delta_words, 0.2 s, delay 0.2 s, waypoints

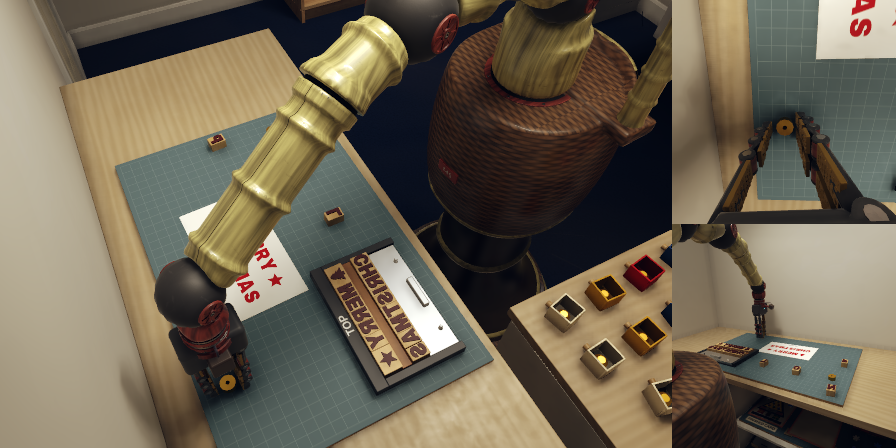R -172 851 327, -1 100 0, 86 1 51, 36. Base. Camera 887, 0 80 60, 100 0 0

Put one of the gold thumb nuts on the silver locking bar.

R right 0 close 15 B500500500
